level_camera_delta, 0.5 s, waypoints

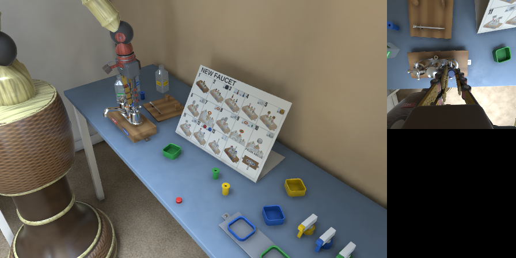R -240 655 1099, 4 100 3, 62 0 -79, 18. Base. Camera 809, 0 59 81, 100 0 0

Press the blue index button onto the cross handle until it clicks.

R500500502500500500490
